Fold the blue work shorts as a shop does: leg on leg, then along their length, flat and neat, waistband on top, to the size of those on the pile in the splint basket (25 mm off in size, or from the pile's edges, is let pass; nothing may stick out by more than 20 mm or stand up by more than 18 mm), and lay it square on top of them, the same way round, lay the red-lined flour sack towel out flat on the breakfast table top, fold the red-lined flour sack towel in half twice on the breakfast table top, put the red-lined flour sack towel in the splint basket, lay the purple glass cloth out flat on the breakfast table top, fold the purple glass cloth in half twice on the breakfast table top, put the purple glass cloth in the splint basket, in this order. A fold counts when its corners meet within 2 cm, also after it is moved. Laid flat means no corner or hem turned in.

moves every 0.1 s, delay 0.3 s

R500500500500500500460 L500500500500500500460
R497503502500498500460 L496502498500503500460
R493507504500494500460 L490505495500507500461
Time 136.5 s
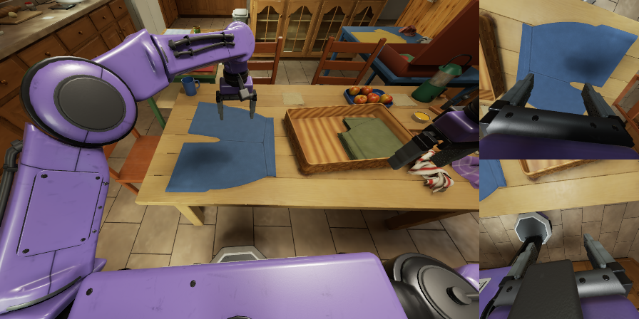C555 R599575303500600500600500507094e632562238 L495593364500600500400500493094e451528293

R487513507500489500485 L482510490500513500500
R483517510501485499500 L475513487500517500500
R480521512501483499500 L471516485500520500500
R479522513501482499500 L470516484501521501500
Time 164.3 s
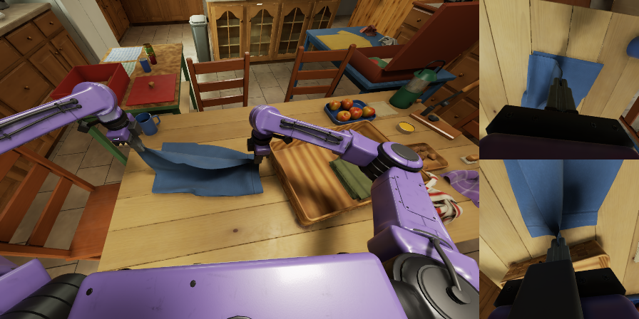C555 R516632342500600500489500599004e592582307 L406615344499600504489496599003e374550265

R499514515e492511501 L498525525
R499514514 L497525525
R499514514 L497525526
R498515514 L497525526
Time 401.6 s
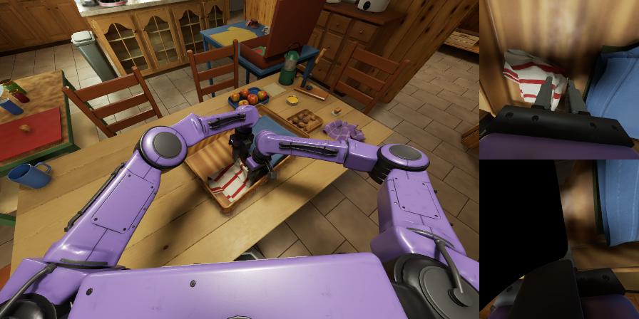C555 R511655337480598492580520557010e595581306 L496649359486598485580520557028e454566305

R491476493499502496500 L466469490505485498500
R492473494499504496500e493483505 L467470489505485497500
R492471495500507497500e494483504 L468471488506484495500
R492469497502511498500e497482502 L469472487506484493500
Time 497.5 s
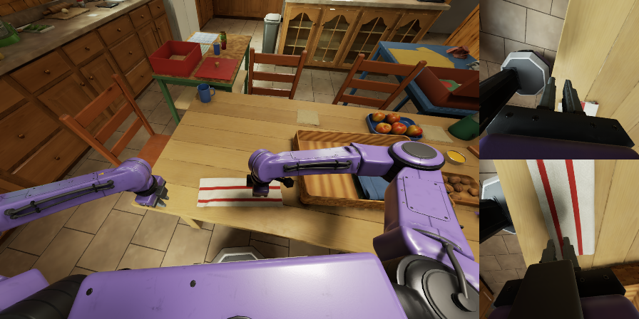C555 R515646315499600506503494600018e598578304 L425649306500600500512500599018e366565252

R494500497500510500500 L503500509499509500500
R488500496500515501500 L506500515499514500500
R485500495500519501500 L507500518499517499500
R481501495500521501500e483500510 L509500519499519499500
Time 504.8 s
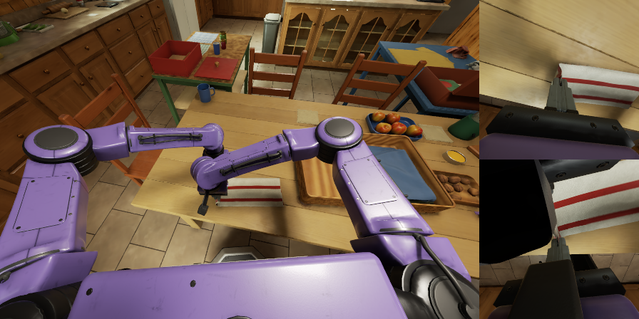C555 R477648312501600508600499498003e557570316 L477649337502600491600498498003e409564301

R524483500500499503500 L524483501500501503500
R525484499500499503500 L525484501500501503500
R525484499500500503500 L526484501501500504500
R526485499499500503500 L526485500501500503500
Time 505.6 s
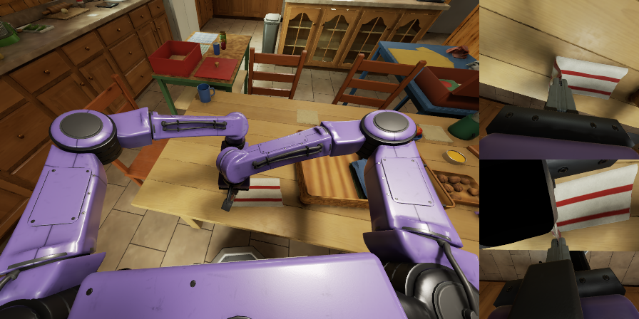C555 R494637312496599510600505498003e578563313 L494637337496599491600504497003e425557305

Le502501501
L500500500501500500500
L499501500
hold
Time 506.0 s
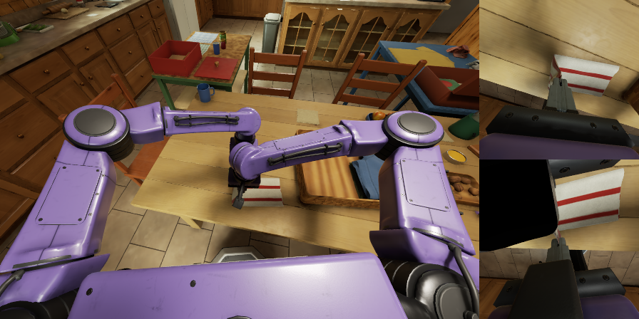C555 R500633312494599509600507498003e585562311 L500633338493599491600507497003e432555306

hold
hold
R499500499 L498500501 B500500498
R498500499500499500500 L497500501500499500500 B500500495
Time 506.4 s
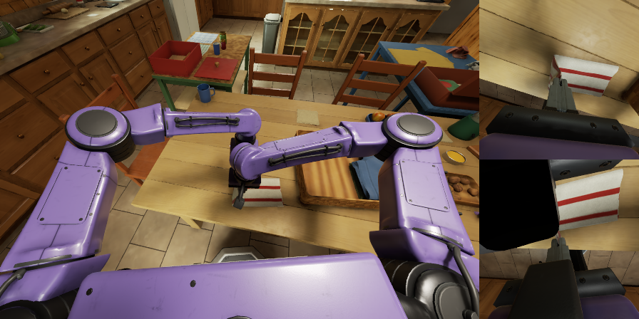C555 R500634312494599509600506498003e586563311 L500634338493599491600507497003e432556306

R497500499 L497500501 B500500492
R497500499 L496500500 B500500489
R496500499499499501500 L495500500500499500500 B500500487
R494500499499498501500 L492500500500498500500 B500500484
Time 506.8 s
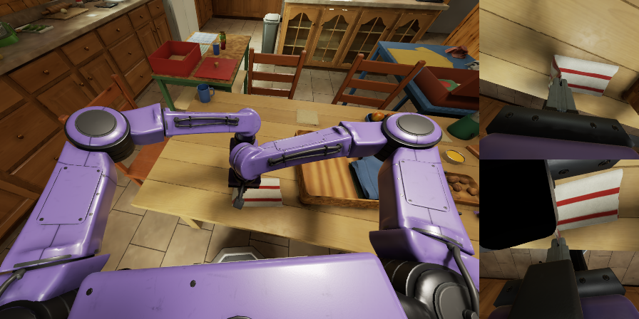C555 R500634312494599509600506499003e586563311 L499634338493599491600507497003e431556306

R492500499499497500500 L489499501500497500500 B500500482
R490500499500496500500 L487499500501497501500 B500500480
R488500499500496500500 L484500500501496501500 B500500479
R487500499500496500500 L483500500500496501500 B500500478
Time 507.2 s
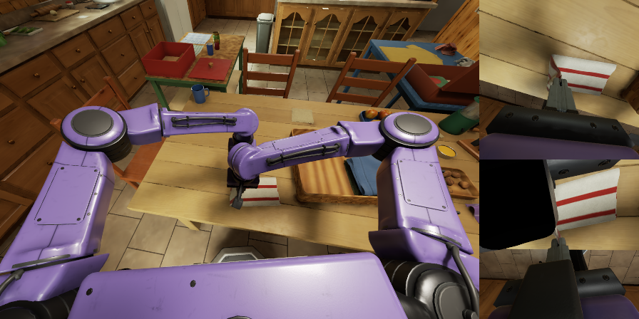C555 R498634312493599509600507500003e584563311 L498634338494599491600506499003e430556306

R486500499500496500500 L481500500500495500500 B500500477
R484500498500495500500 L480499499500495500500 B500500476
R483500498499495501500 L479500499500495500500e479499495 B500500475
R483500497499495500500 L478500498500495500500 B500500474
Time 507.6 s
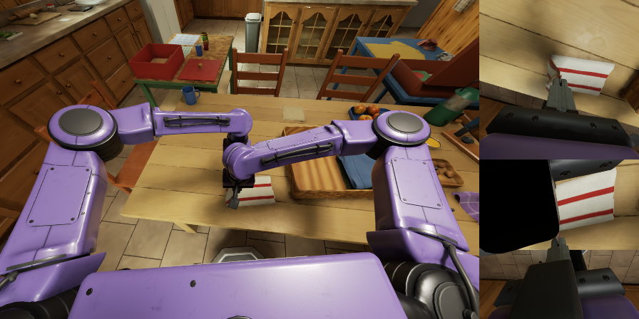C555 R495634312493599509600506505003e581563313 L493634337493599491600507503003e426555305

R483500497499494500500e485507504 L477500498500495500500 B500500474
R483499497500494500500 L477500497500494501500 B500500474
R482500497500494501500 L477500497500494501500 B500500475
R482500496500494501500 L477500497500494501500 B500500476
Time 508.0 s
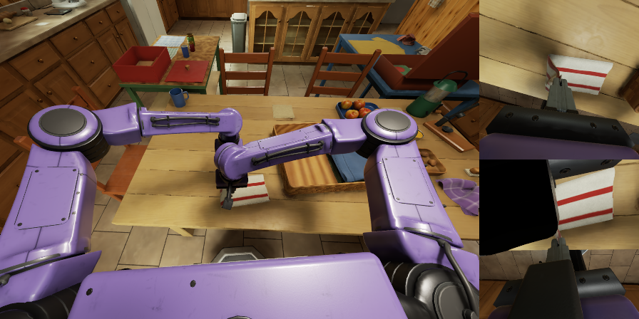C555 R489634312493599508599507510003e576563314 L486634337495599490599506509003e419554303

R482500496500494500500 L477499496500494500500 B500500477
R482499495500494500500 L477500495500495500500 B500500479
R483499496500495500500 L478499496501495500500e480499491 B500500480
R484500496500495500500 L479500496501495501500e483500492 B500500482
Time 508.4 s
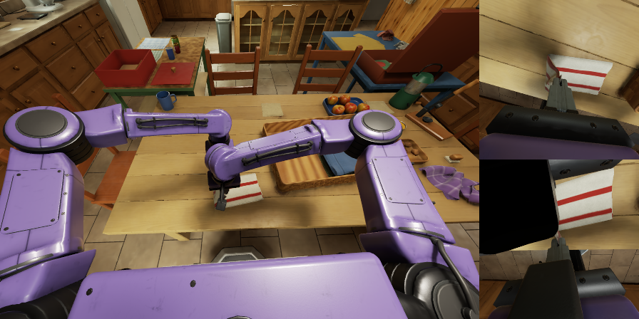C555 R484634311492599508598507516003e571565315 L479634336495599490599507515003e413553302

R486500496500496500500 L481500496500495501500 B500500484
R487500496500496500500 L483500496500496501500 B500500487
R488499496499496501500e489505500 L485500496500496500500 B500500489
R489499496499496501500e492506501 L486500496500496500500 B500500491
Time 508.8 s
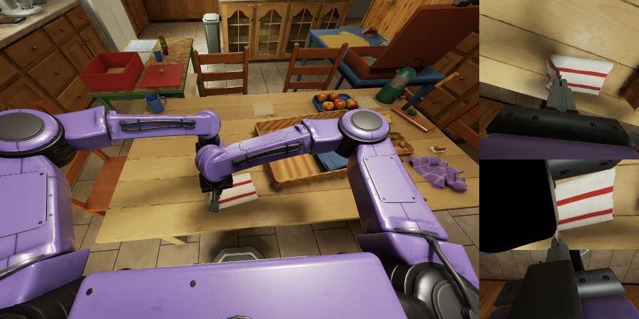C555 R478634310492599507597506524003e564564316 L471634334496599490597506522003e406552298

R492500496 L488500497 B500500494
R494499498500498500500 L491498498500498501500
R495501498500498500500 L493500498
R495500498 L494500499501498500500
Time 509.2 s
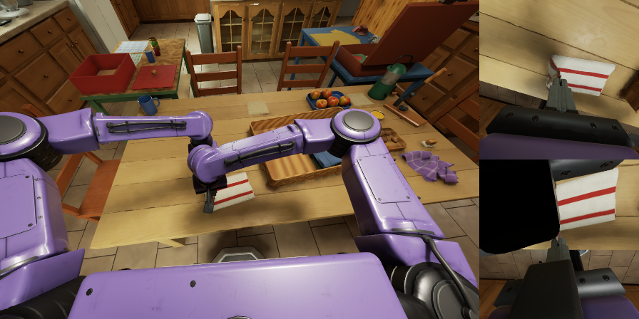C555 R473633308491599506596507528003e560565316 L466633332496599490596506527003e401551295

L495500499
R498500499 L497500499500499500500
hold
hold
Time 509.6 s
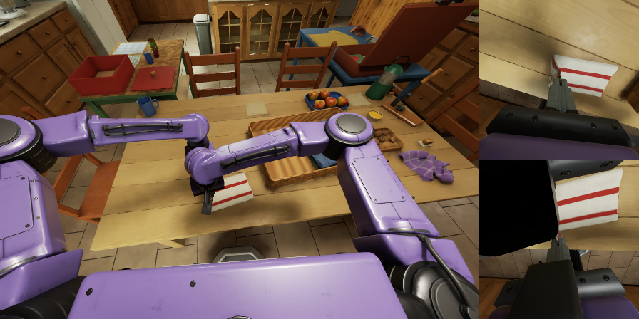C555 R471635308491599506595507531003e558567316 L463635332496599489595507529003e399552294

R501500500 L501500500
R505502501500500501500 L505502502500500501500
R510504503499500502500 L510504503499500502500
R516507505499500504500 L516507506499500504500
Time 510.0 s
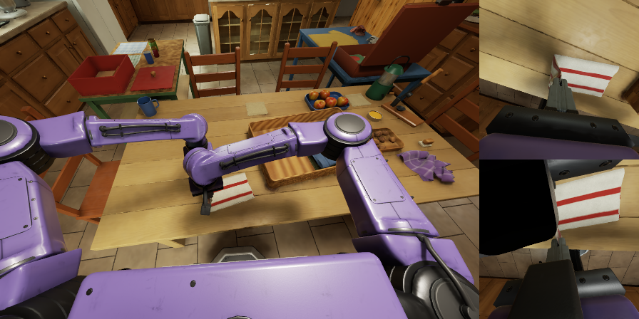C555 R471635307491599506595507531003e558567316 L462635331496599489595507530003e398552294

R521509507498499505500 L520509508499501505500
R523511507498499506500e534516497 L522511509499501506500e520501510
R523512507498499506500e535517495 L522511508499501506500
R521513507498500505500e533517494 L521512508499501506500
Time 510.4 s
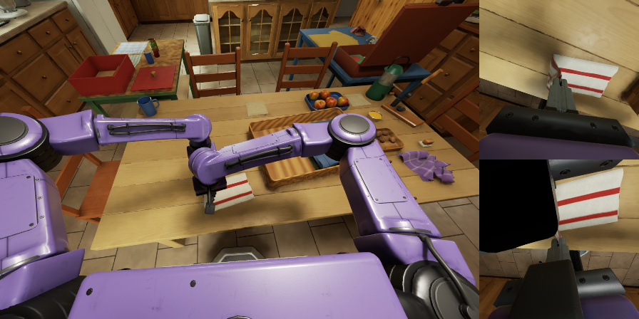C555 R473636308489599506595508531003e562568316 L464636332495599488595508530003e403552296

R521513507498500505500e531516492 L521513508499501506500
R521514507498500504500 L520514508499500505500
R521515507498499504500 L520515508500500504500
R520517506 L520517507500500503500
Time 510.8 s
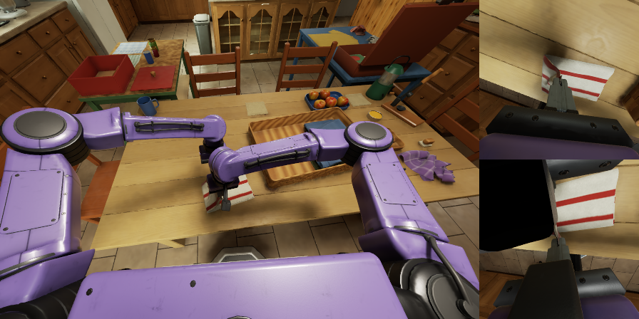C555 R481640311482598504594516531003e574573315 L472640335487598487594516529003e413553302

R520518506498500502500 L519517508501500502500
R519518506 L519518507501500502500
R519518506498500501500e519513490 L518518507
R519519506 L518519507501501502500
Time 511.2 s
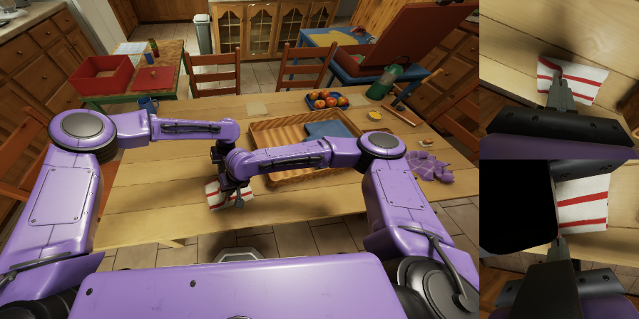C555 R487645314477597502593521531003e583578312 L478645337483597485594521528003e424558305

R519519506 L518519507
R518519506499500500500 L518519507
R518520506499500499500 L518519507502500499500
R518520506499500498500 L518519507503500498500
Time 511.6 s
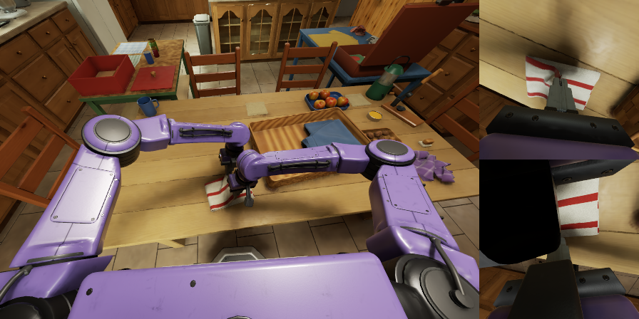C555 R495652316476597500592523531003e590582308 L486652340480597485593523528003e433563307

R518520506499500497500 L517520507503500498500
R514516504 L514516505
R510513503e504506496 L510512504502500499500
R506507501500500499500e502506497 L505506503
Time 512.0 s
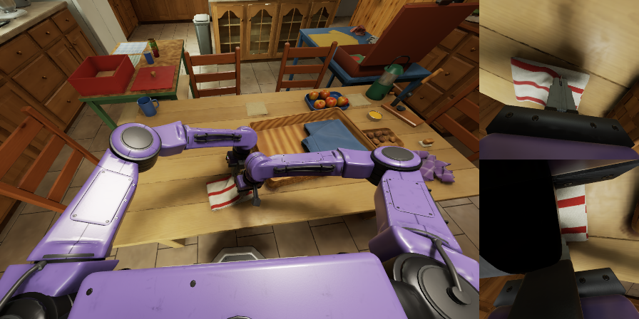C555 R500658318476597499592523531003e594584306 L492658342480597486593523528003e441569307

hold
hold
hold
R501501500500500498500 L500501501501500499500
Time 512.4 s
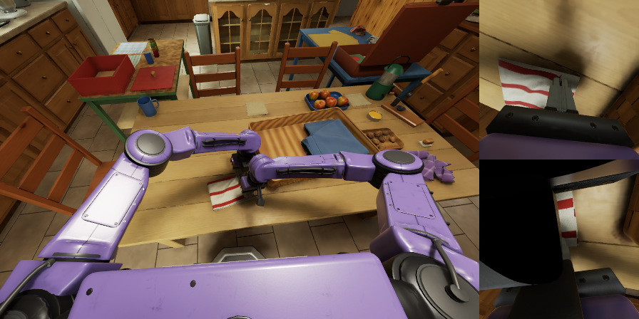C555 R505663320478598499593521531003e596586304 L496663344482598488594521528003e445573307

R502503500500500496500 L502502502501499497500
R504505501501500494500 L503504503502499494500e490504501
R504507501502501493500 L504504503502500493500e488506501
R504506501502501493500 L503504503502500494500e488504500
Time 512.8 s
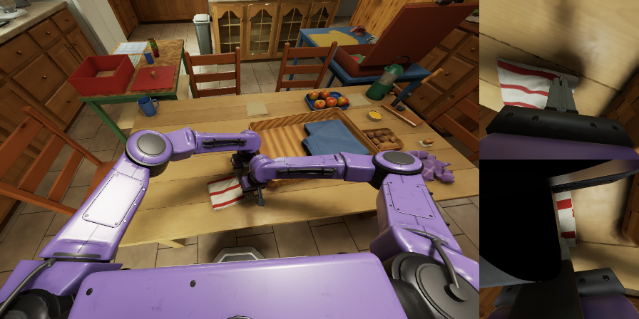C555 R506664320479598499593520531003e596586304 L497664344482598489594520529003e445573307

R503504500 L502503503502500496500
R502502500500500497500
L501500502501500499500
L500499501
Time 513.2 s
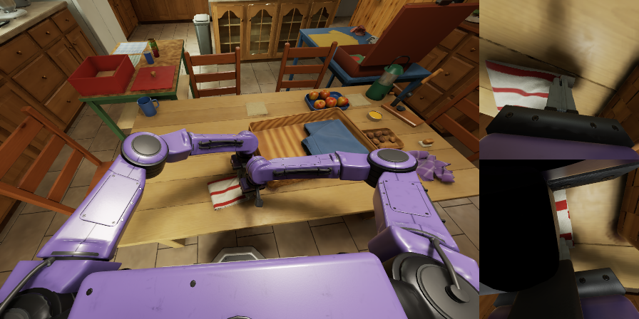C555 R507666321487599502594512531003e594586306 L499666345490599491595512529003e442574307

hold
hold
R501499499500500499522 L500498501501500500522
R502499499 L501498502
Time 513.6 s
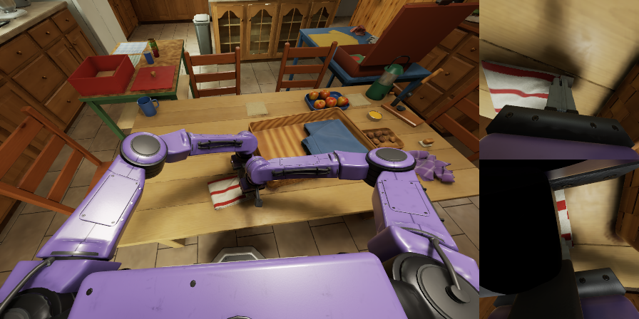C555 R507666321488599502595511531003e593586306 L499666345491599491595511530003e441575307

R503499501 L503498501
R504499502 L504499501
R504499502 L505500501
R504500501 L504500501
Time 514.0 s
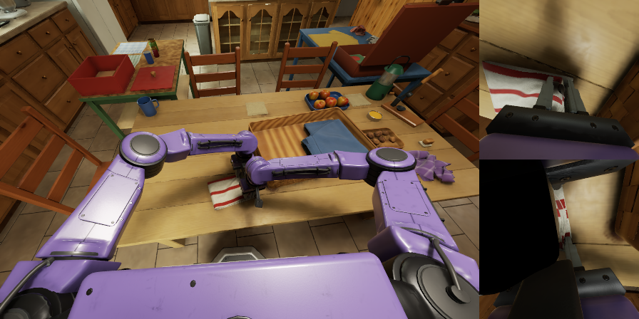C555 R508666321489599502595510531025e593586306 L499665346491599492595510530025e441574307

R502500500
hold
hold
hold
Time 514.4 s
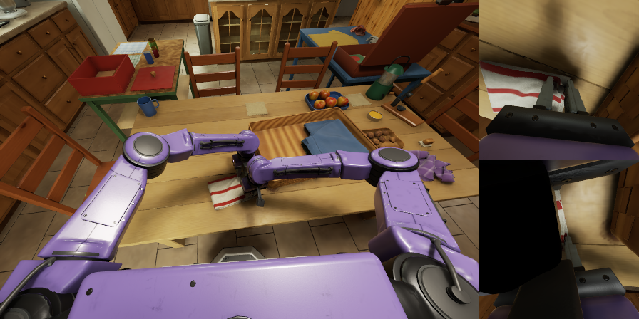C555 R509666321489599502595510531025e594585306 L501665346491599492595511530025e443575307

R501501501500500497500 L502501501501500497500
R504502502500500494500 L505502501503500495500
R507503502501500492500 L508503502504499493500
R509503503501500492500 L509503503504499493500
R510503503 L510502503502499494500
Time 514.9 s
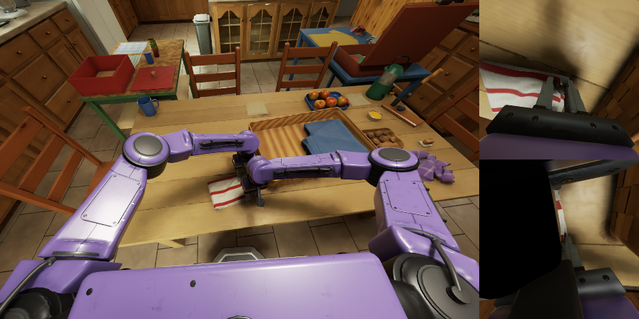C555 R509666322491600502595508531025e593585306 L501666346493600493595509530025e443575307

R510503503501500497500 L510502503
R509503502 L509503502
R508503502 L508504502
L505505501
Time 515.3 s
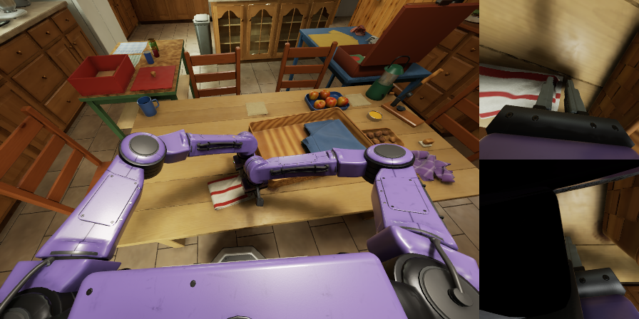C555 R513667323499600503595500531025e591584308 L504666347501600497595500531025e441575307

R503502501 L503505501
R501502500
hold
R500499500e503503498 L500499500
